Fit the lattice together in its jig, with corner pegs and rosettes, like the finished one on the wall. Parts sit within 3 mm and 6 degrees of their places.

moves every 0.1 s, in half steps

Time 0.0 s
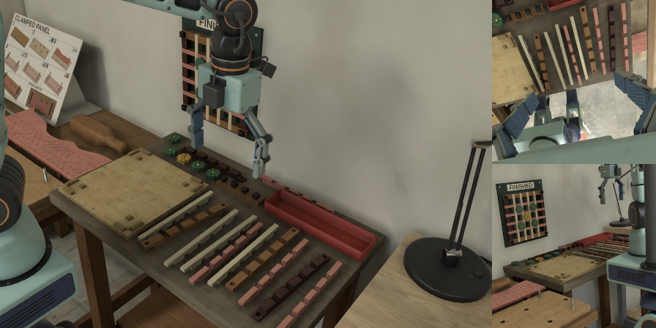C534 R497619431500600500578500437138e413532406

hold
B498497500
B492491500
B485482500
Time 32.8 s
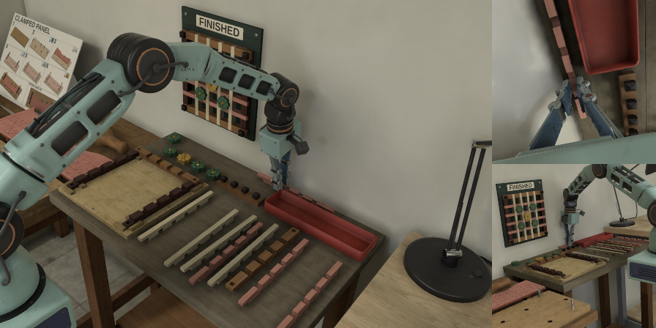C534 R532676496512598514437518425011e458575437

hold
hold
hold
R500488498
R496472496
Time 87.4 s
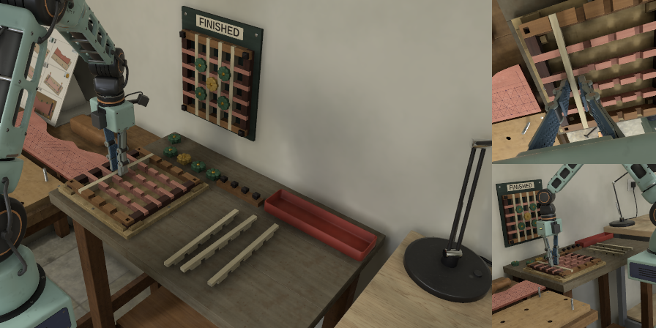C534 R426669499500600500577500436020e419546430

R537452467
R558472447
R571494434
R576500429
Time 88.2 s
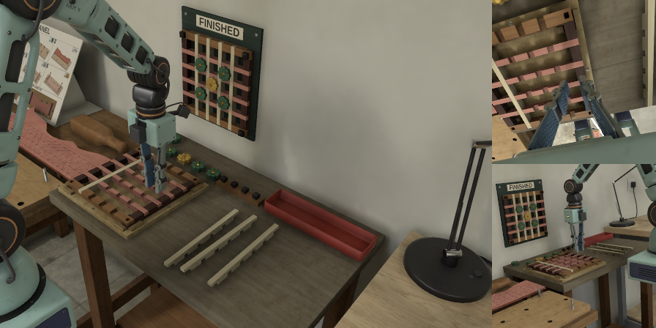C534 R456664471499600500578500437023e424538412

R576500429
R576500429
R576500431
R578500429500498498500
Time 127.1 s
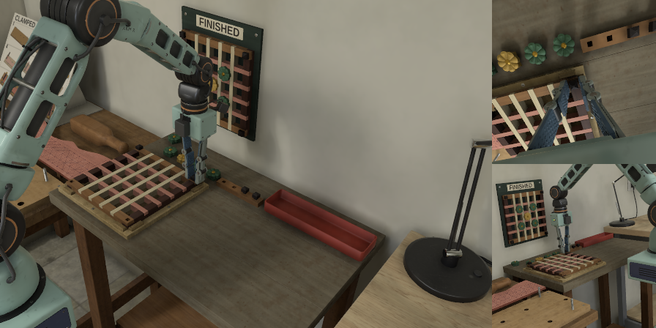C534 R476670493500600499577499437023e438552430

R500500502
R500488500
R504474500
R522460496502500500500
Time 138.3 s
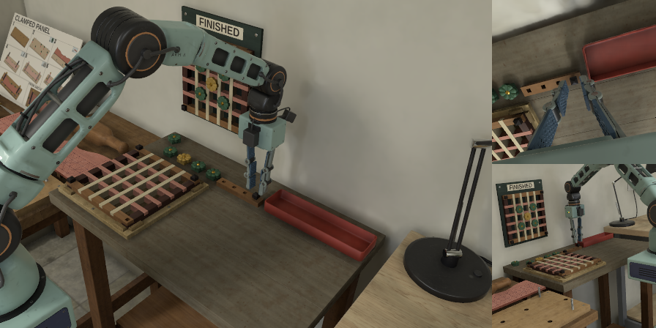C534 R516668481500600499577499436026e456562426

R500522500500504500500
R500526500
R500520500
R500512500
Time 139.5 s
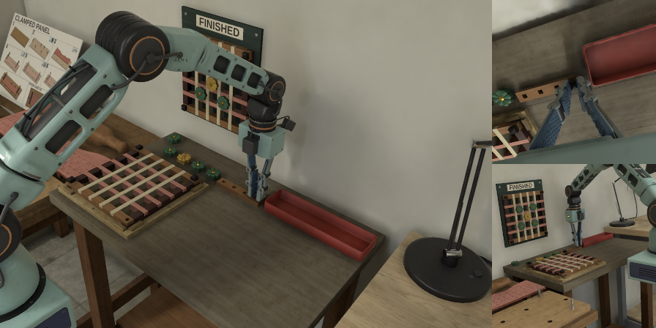C534 R516673481500600499576499435014e457564427

R500496500
R500484500
R498470500
R486450495
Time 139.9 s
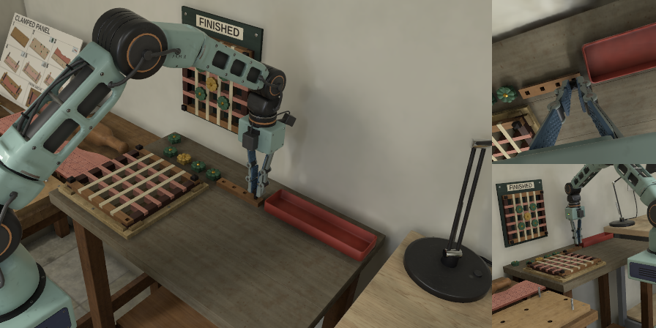C534 R515668481500600499576499435014e456563426

R469440489
R442456477
R419482469
R409496464
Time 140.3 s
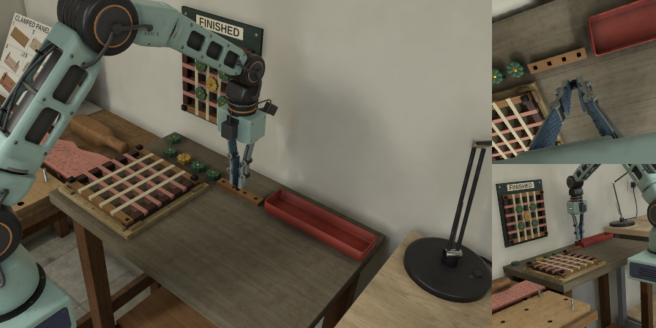C534 R501661475501600500576499435014e447552420

R404498462
R404500462
R405502464
R405500464500498502500
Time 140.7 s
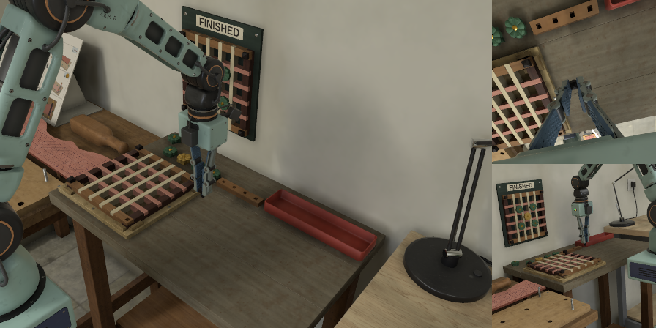C534 R480661467501600500576499435014e434541413

R407500464
R409500464
R407500464
R406500462
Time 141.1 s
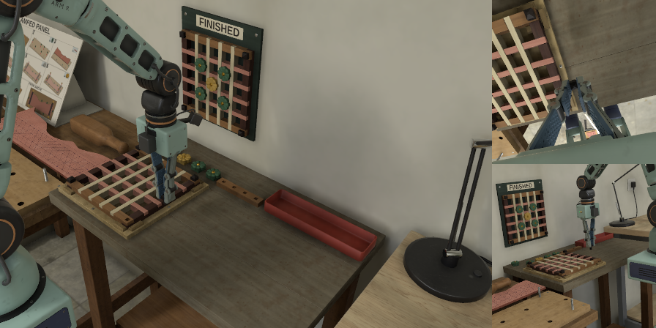C534 R459660459501600500577500436014e421535404

R409500464
R415504467498498502500
R427508472
R456518482
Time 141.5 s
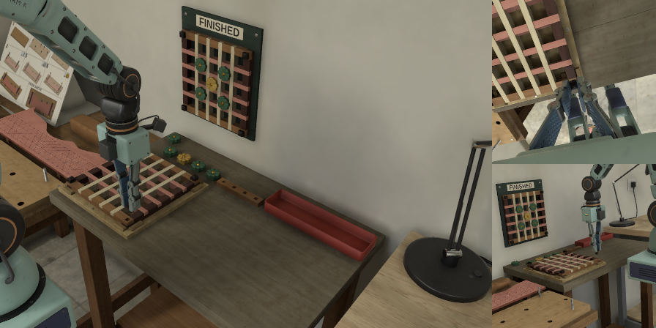C534 R442662452501600500577499436014e411532396

R481522494
R496516498
hold
R500500500
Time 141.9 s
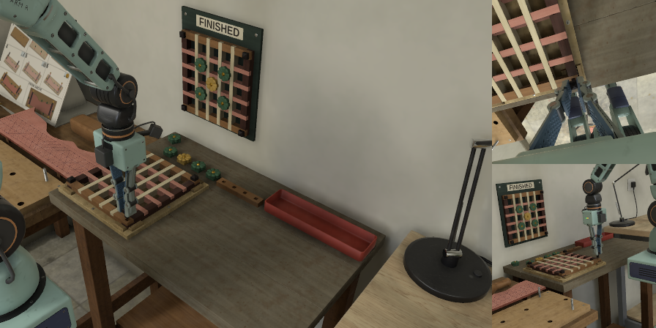C534 R441665451500600500577500436014e412532397

hold
hold
R500504500
R500510500500500498500
R500512500
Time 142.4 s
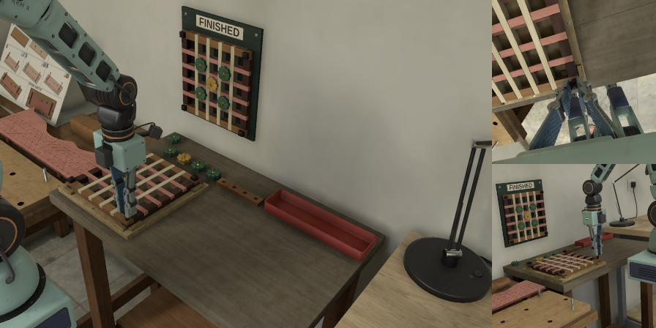C534 R441666451500600500577499436014e412532397

R500510500
R500510500
R500512498
R500512498
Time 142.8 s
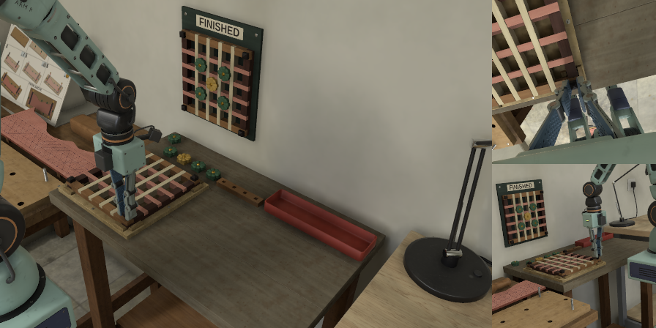C534 R441667451501600500577499436014e413532398

R500514498
R500516498
R500516498
R500518498
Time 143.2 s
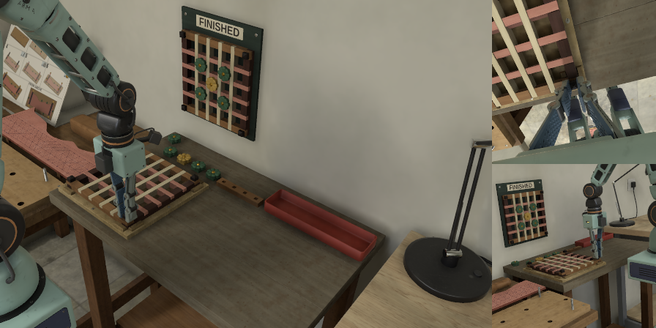C534 R441668451501600500577499436014e414532399

R500520498
R500520498
hold
hold
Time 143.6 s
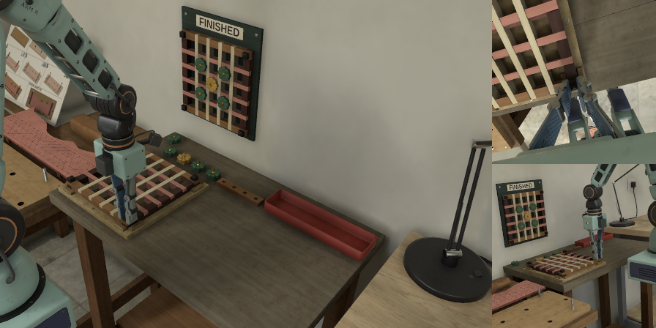C534 R441670451501600500577499436014e415533400

hold
R498508498
R498504498500502496500
R496500496501502492500
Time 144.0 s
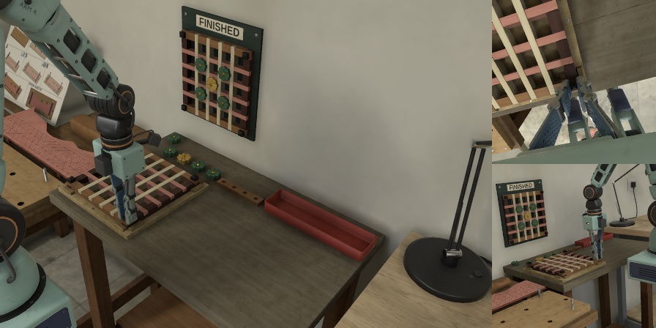C534 R441670451503600500577498436014e414533400

R496500496501502494500
R498506496
R498512498
R498516498
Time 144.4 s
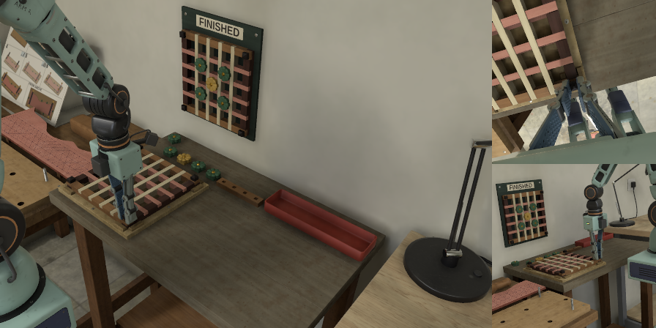C534 R441670451505600501576497435014e413532399

R498518496
hold
R498518496
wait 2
R498510498
R496502498498500498510
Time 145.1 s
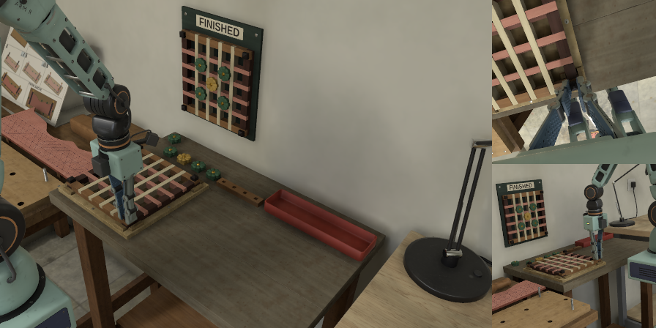C534 R441670451504600501576498435014e413532399

R496500498500500498509
hold
hold
R500500500498500502500
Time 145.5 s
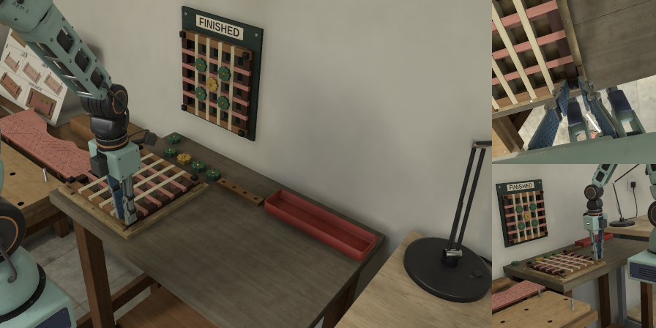C534 R440670451505600501576497435022e412532398

R502492502498500504500
R506482503499500506500
R504480504499500506500
R502486502498500504500
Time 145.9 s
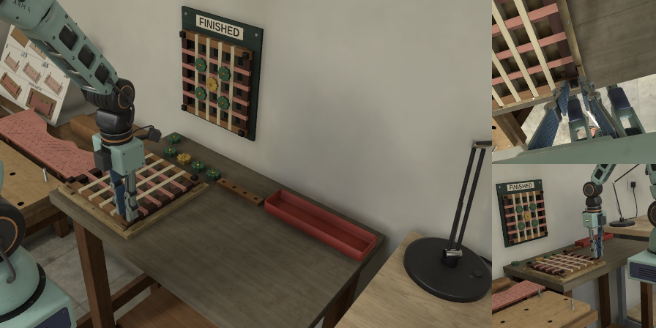C534 R441667451501600500576499435023e413532398

R502492500
hold
R500500500
R500500500500500500477
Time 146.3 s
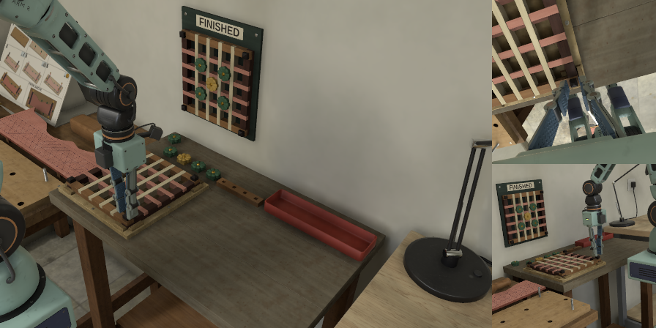C534 R441666451500600500576499435023e412532397

hold
hold
hold
hold
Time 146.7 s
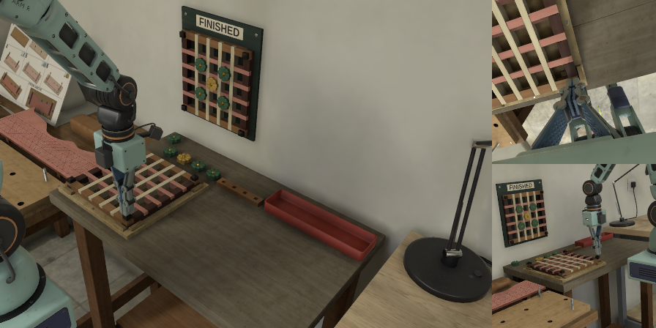C534 R441665451500600500576499435000e412532397

R500506500
R500510500
R500512500
R498512500
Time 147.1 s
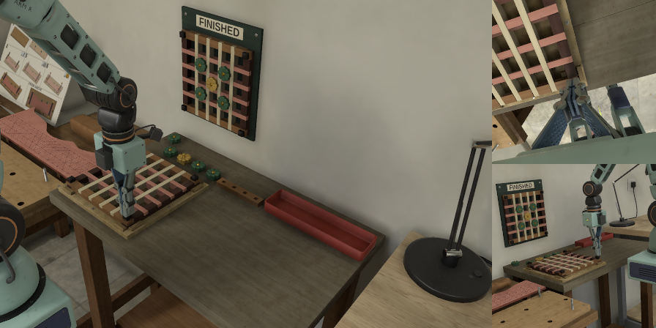C534 R441666451501600500576499435000e413532398

R498516500
R498518498
hold
R500514498
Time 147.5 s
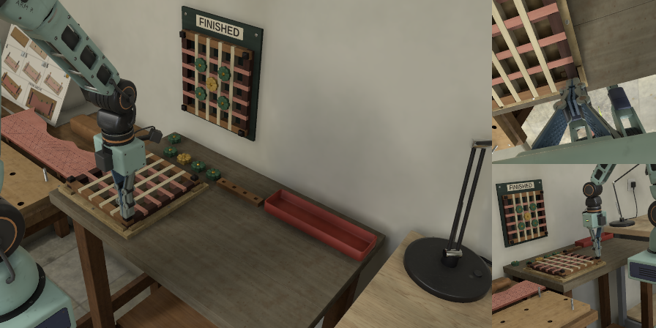C534 R441667451501600500576499435000e413532399

hold
hold
R498504500
R496492500
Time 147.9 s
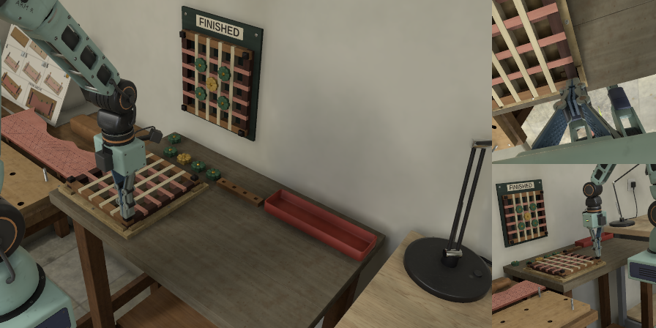C534 R441667451501600500576499435000e413532398

R498478502
R505464506500496500540
R516462525500486500540
R528466548500476500540
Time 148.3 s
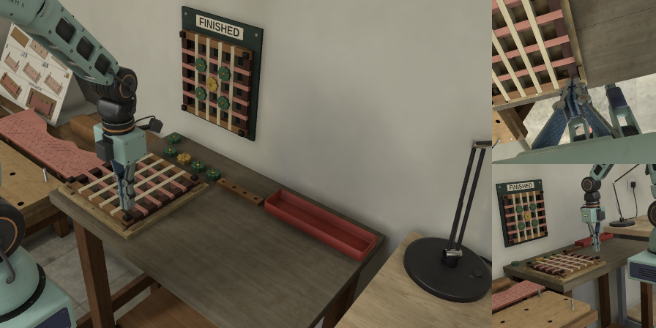C534 R442661454501600500579499439005e411532396

R536480563500468500540
R536494567500464500532
R538500571500462500500
R538502571500464500500
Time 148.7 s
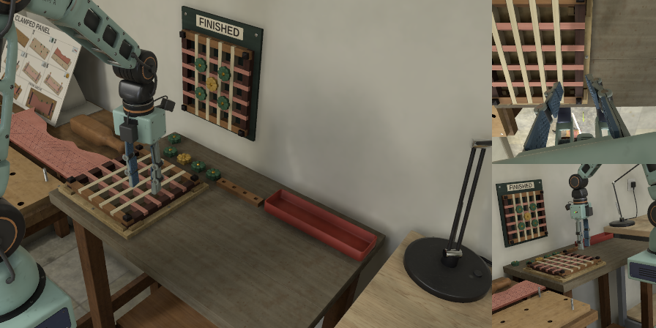C534 R450658468500600499592499462048e419535406

R536502569502464500500
R538500569502462500500
R538500569500462500500
R538500571500464500500
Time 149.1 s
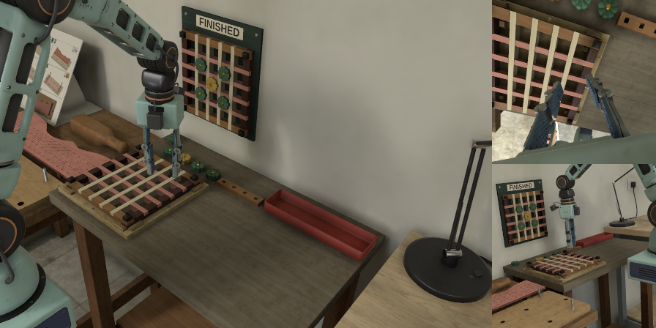C534 R459658484500600499599500489048e428541416

R538500569502464498500
R538500569502464498500
R538500571502462500500e544542540
R538502569502464500500e544546540
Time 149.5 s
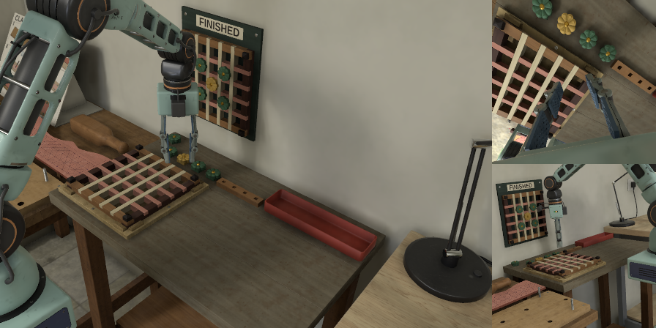C534 R467659499500600499598500518048e437549426

R540502569502464500500
R534506567502464500500
R529528556500470500500
R522550540500480498500
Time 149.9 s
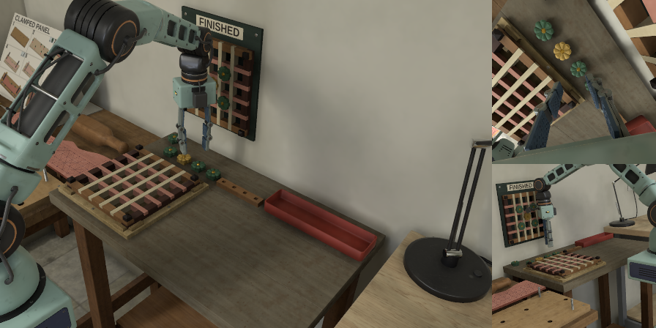C534 R475661513500600499590501543048e445562437

R510552521502490498500
R503538506
R502520498502500500500
hold
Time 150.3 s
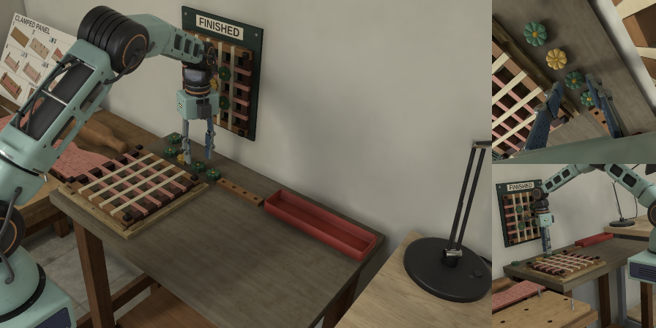C534 R476670516500600499588500547048e447567440

R500500500
hold
R500502500
R500512500
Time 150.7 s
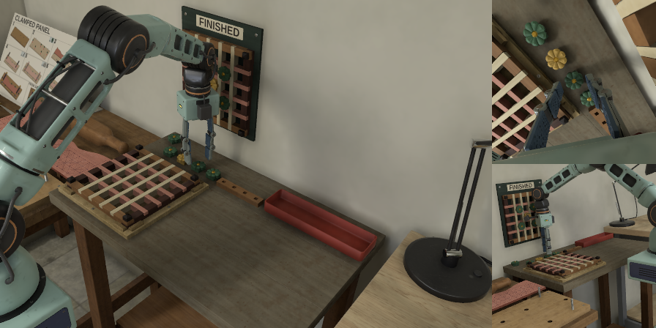C534 R476670516500600500588500547048e447567440

R500522500
R500524500
R500522500
R500514500
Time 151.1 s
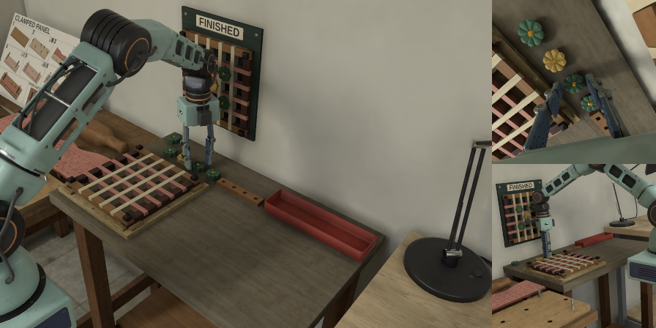C534 R476675516500600500588500547048e448568441

hold
hold
R500500500500500500481
hold
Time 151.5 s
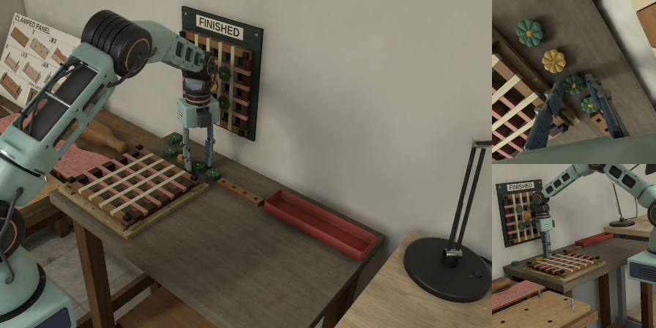C534 R476675516500600500588500547043e448569441

hold
hold
hold
hold
R500498500
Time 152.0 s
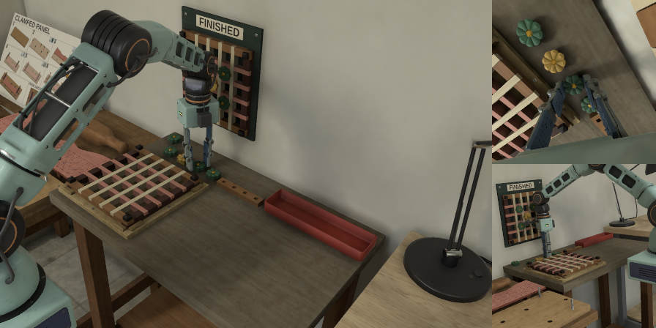C534 R476675516500600500588500547037e448569441

R500486500
R498470500
R492450497
R481440494
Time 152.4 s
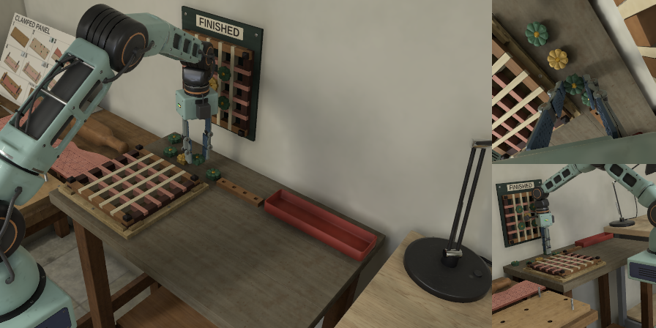C534 R475667516500600500588500547037e446566439

R451452486
R422474481
R410490476
R407498474
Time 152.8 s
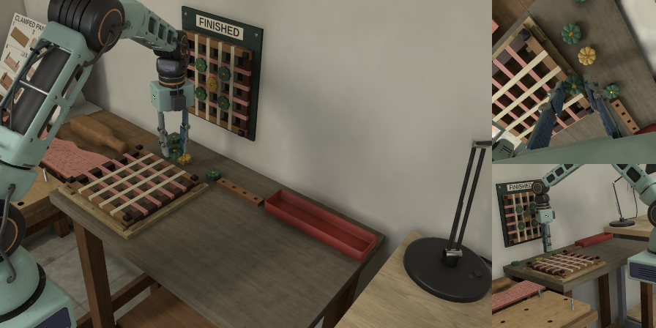C534 R458662511501600500588499547037e439556434

R409500472
R409500474
R420504479
R430510482
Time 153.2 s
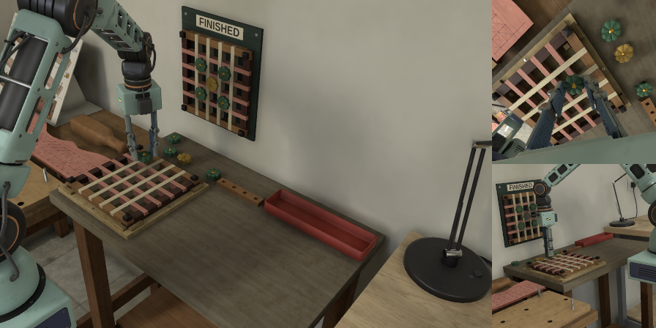C534 R439663506501600500588499547037e430549430

R459518488
R484522495
R496516498
hold
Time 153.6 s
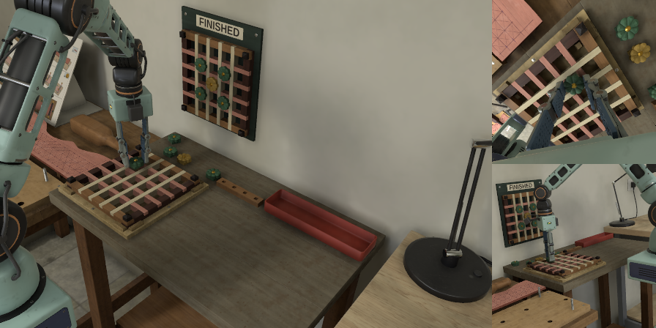C534 R435666504500600500588500547037e428549431

hold
hold
R500504502502500502500
R500508502
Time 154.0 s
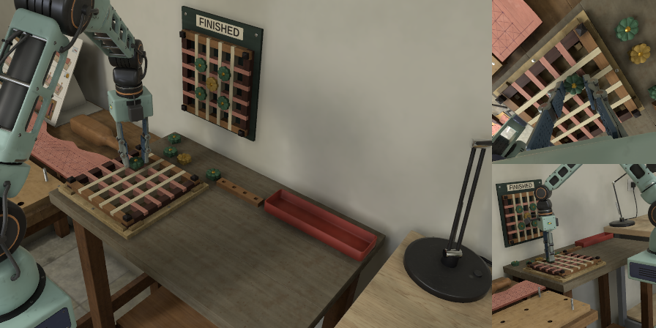C534 R435667505499600501588500547037e429549430

R500510500
R500510500
R500510500
R500508500
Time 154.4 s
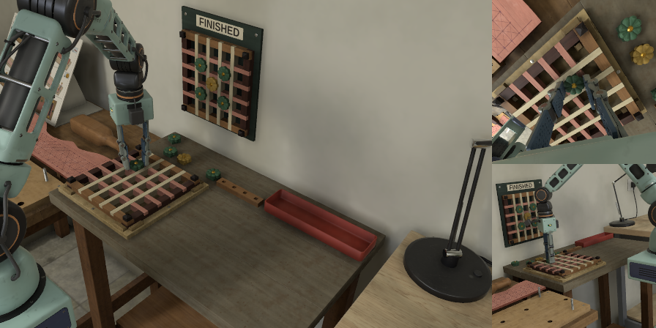C534 R435669505499600501588500547037e429549431

R500508500
R500508500
hold
hold
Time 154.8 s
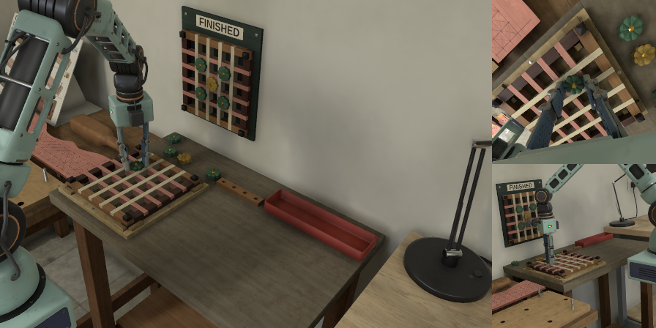C534 R435670505499600501588500547037e429550432

R500502498500500502510
hold
R500502500500500500500
hold
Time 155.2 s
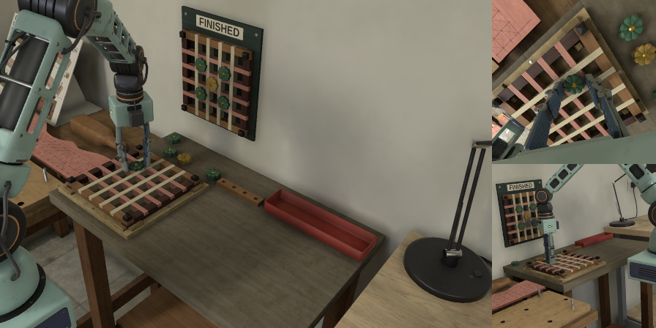C534 R435670505499600501588500547047e429550432

R500494500
R500480500
R507464511
R521454532
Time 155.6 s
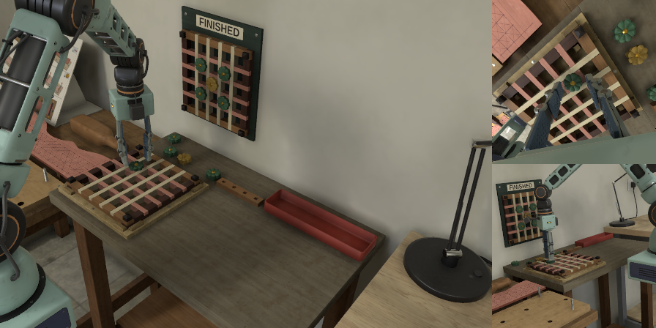C534 R437664506499600501588500547048e429549430

R535462555
R546484572498500498500
R556498586
R556502590
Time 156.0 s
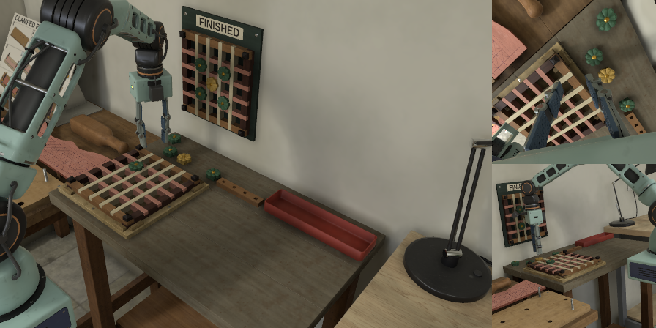C534 R447661523500600499588501547048e433558440

R551514574
R539534561
R524544540
R510538517
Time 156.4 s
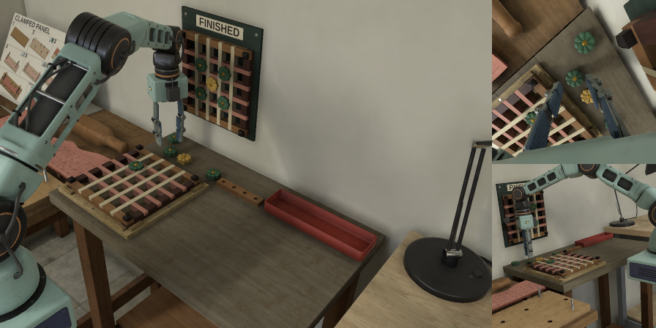C534 R454668534500600499588501547048e437573451

R502524502502500498500
hold
hold
hold
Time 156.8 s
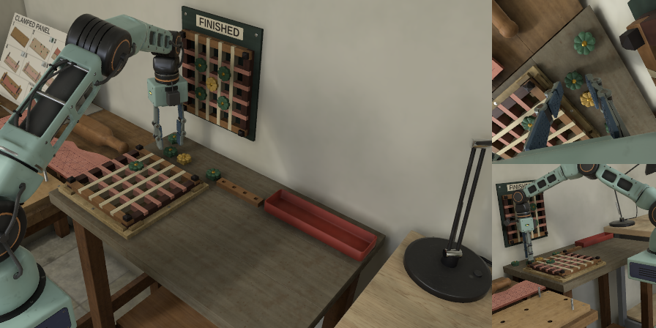C534 R454670534500600500588500547048e437574452

R500500500
R500506500
R500518500
R500524500
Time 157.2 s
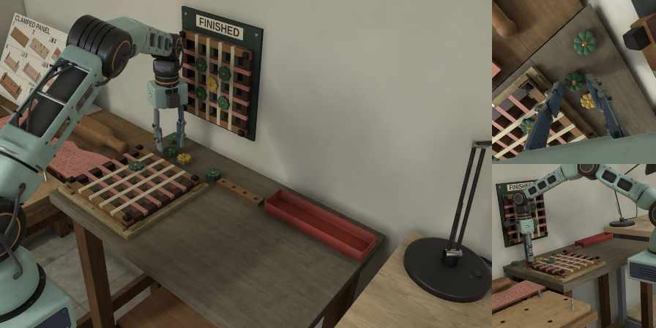C534 R454672534501600500588500547048e437574452

R500524500
R500516500
R500508500
hold
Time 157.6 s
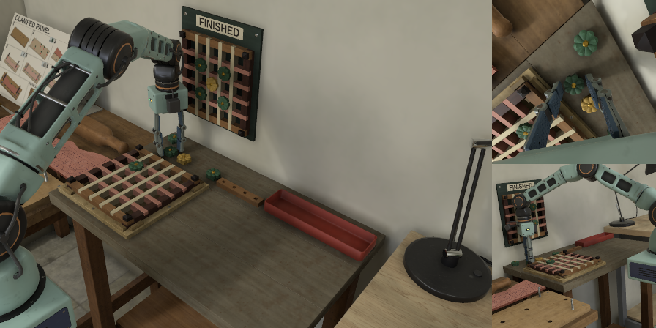C534 R454675534501600500588500547048e437575453

hold
R500500500500500500482
hold
hold
hold
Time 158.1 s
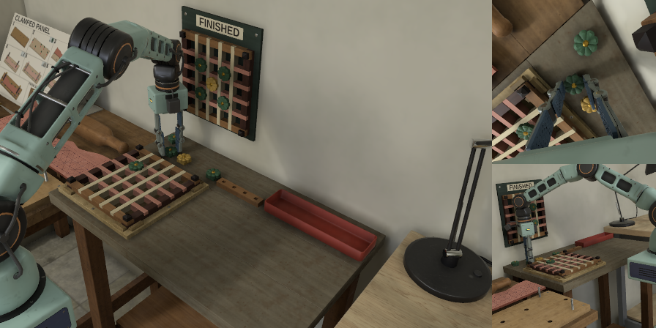C534 R454676534501600500588500547038e437575453

hold
hold
R500492502
R500478500
R499460494
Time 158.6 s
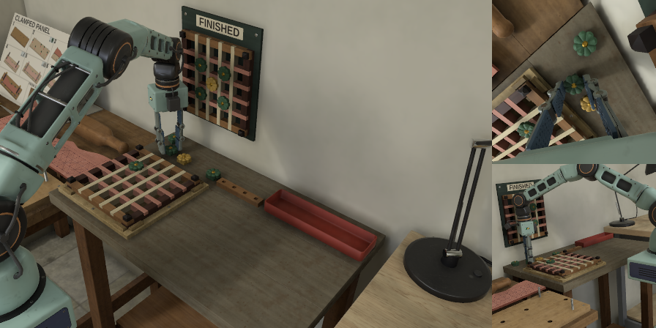C534 R454673534501600500588500547037e437575452

R499442486
R499444464
R496464432
R494486410
